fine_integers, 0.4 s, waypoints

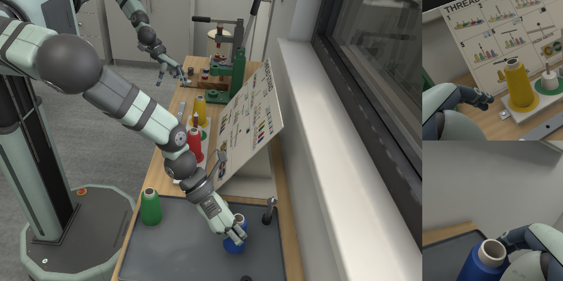R 630 -375 849, 48 17 -86, 43 -90 6, 39, tips 13 11 104, 20 63 106, 6 63 106, -9 35 49. L 382 222 880, 6 -50 -86, -100 1 -7, 81, tips 13 11 103, 20 -89 104, 5 -89 105, -8 -34 56. Base. Camera 558 -787 1430, -1 78 -62, 100 6 7
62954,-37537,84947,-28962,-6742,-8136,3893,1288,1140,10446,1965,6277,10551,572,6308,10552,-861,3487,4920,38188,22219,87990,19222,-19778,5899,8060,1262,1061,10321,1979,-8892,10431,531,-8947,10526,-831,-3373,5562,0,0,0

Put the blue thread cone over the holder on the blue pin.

59563,-31625,91000,-28476,-7882,-8023,2394,1382,2973,10144,1915,5463,10409,547,5339,10305,-861,3587,4720,38145,22229,88015,19218,-19773,5905,8060,1259,1026,10333,1987,-8897,10428,537,-8948,10526,-842,-3329,5559,-2,-3,2
